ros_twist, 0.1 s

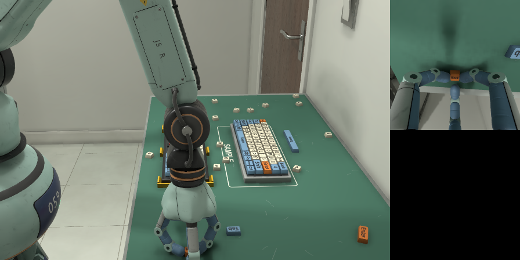R 389 -177 10, 1 -14 -99, 91 -41 7, 19, tips 0 -18 133, 15 9 133, -14 8 133. Base. Camera 379 -752 540, 3 90 -43, 100 -4 0

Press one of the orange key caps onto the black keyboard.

twist: {linear: {x: 0.000, y: 0.000, z: 0.000}, angular: {x: 0.00, y: 0.00, z: 0.00}}
gripper: {position: 0.016}
thumb: {thumb_x: 0.000, thumb_y: 0.017, thumb_z: 0.001}
index: {index_x: -0.007, index_y: -0.010, index_z: 0.002}
middle: {middle_x: 0.011, middle_y: -0.006, middle_z: -0.002}
cmd_vel: {linear: {x: 0.000, y: 0.000}, angular: {z: 0.00}}
